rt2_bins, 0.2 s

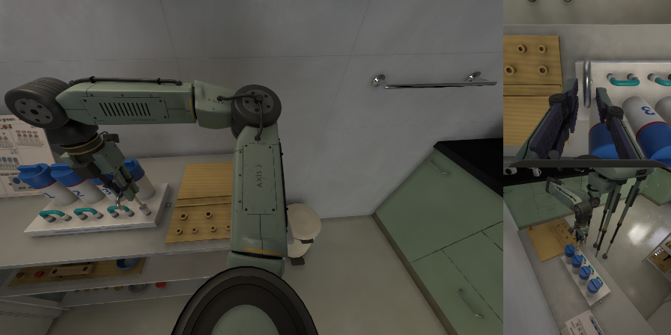R 546 316 176, -2 -1 -100, 1 100 -1, 24. Base. Head -5 45. Camera 237 -7 548, 71 -6 -71, -9 -100 0

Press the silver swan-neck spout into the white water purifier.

0 128 128 130 128 128 128 205 128 128 128 128 128
